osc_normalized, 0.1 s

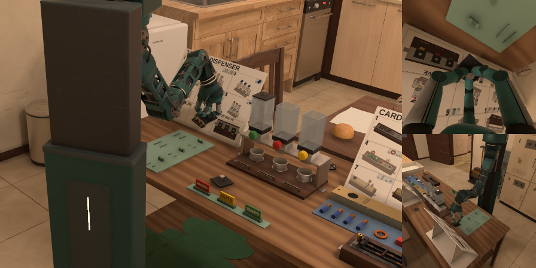R 605 -132 105, 41 11 -90, 36 89 28, 11, tips 0 -11 152, 13 8 152, -13 8 152. Base. Camera -1170 -494 883, 88 19 -43, 24 -97 6

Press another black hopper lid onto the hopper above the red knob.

[0.012, -0.038, 0.062, 0.066, -0.121, -0.192, 1.00, 0.000, 0.000, 0.000, 0.000, 0.000, 0.000, 0.000, 0.000, 0.000, 0.000, 0.000, 0.000]
